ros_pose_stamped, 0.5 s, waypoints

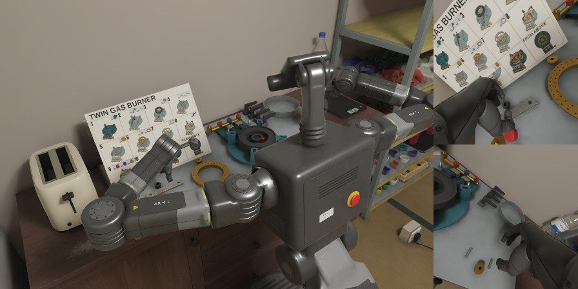R 385 -399 125, 0 -1 -100, 100 -5 1, 38, tips 15 21 124, 24 73 126, 7 73 125, -10 40 66, -21 39 60. L 449 282 72, 0 1 -100, -100 0 0, 15, tips 17 -26 108, 17 -68 108, 6 -44 74, -10 -40 66, -21 -39 59. Base. Camera -426 557 847, 71 -40 -59, -53 -85 -5
right_pose: {position: {x: 0.3849, y: -0.3990, z: 0.1249}, orientation: {x: 0.724, y: 0.690, z: 0.000, w: 0.004}}
right_gripper: {position: 0.0377}
right_thumb: {thumb_x: 0.0147, thumb_y: 0.0206, thumb_z: 0.1243}
right_index: {index_x: 0.0238, index_y: 0.0735, index_z: 0.1256}
right_middle: {middle_x: 0.0065, middle_y: 0.0732, middle_z: 0.1253}
right_ring: {ring_x: -0.0098, ring_y: 0.0403, ring_z: 0.0658}
right_little: {little_x: -0.0214, little_y: 0.0388, little_z: 0.0598}
left_pose: {position: {x: 0.4488, y: 0.2821, z: 0.0721}, orientation: {x: -0.709, y: 0.706, z: 0.003, w: 0.002}}
left_gripper: {position: 0.0153}
left_thumb: {thumb_x: 0.0173, thumb_y: -0.0257, thumb_z: 0.1075}
left_index: {index_x: 0.0172, index_y: -0.0684, index_z: 0.1080}
left_middle: {middle_x: 0.0063, middle_y: -0.0435, middle_z: 0.0741}
left_ring: {ring_x: -0.0100, ring_y: -0.0402, ring_z: 0.0659}
left_little: {little_x: -0.0215, little_y: -0.0394, little_z: 0.0594}
base: {forward: 0.0000, left: 0.0000, turn_left: 0.000}

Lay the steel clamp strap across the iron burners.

right_pose: {position: {x: 0.3848, y: -0.3988, z: 0.1251}, orientation: {x: 0.724, y: 0.690, z: 0.000, w: 0.004}}
right_gripper: {position: 0.0376}
right_thumb: {thumb_x: 0.0148, thumb_y: 0.0208, thumb_z: 0.1243}
right_index: {index_x: 0.0238, index_y: 0.0736, index_z: 0.1256}
right_middle: {middle_x: 0.0065, middle_y: 0.0733, middle_z: 0.1253}
right_ring: {ring_x: -0.0099, ring_y: 0.0406, ring_z: 0.0654}
right_little: {little_x: -0.0208, little_y: 0.0386, little_z: 0.0599}
left_pose: {position: {x: 0.4456, y: 0.2964, z: 0.0516}, orientation: {x: -0.705, y: 0.709, z: 0.002, w: 0.002}}
left_gripper: {position: 0.0160}
left_thumb: {thumb_x: 0.0173, thumb_y: -0.0252, thumb_z: 0.1064}
left_index: {index_x: 0.0171, index_y: -0.0688, index_z: 0.1080}
left_middle: {middle_x: 0.0065, middle_y: -0.0435, middle_z: 0.0743}
left_ring: {ring_x: -0.0100, ring_y: -0.0402, ring_z: 0.0656}
left_little: {little_x: -0.0213, little_y: -0.0394, little_z: 0.0595}
base: {forward: -0.0001, left: 0.0001, turn_left: 0.000}
